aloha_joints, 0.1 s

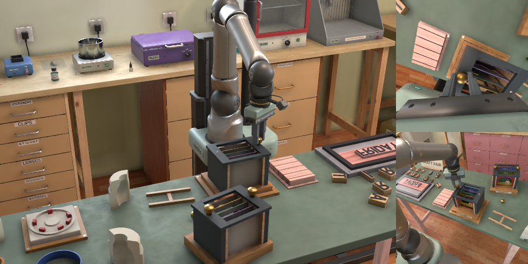R joints 55 5 49 113 -4 64 148, 435 -60 174, 0 0 -100, 47 -88 0, 24. Torso joints 444. Base. Camera 1774 -791 934, -84 33 -44, 37 93 -1
[0.954, 0.084, 0.847, 1.969, -0.072, 1.119, 2.579, 0.22, 0.444, 0.000, 0.000, 0.000]

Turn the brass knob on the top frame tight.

[0.960, 0.086, 0.854, 1.971, -0.074, 1.116, 2.380, 0.31, 0.444, 0.000, 0.000, 0.000]
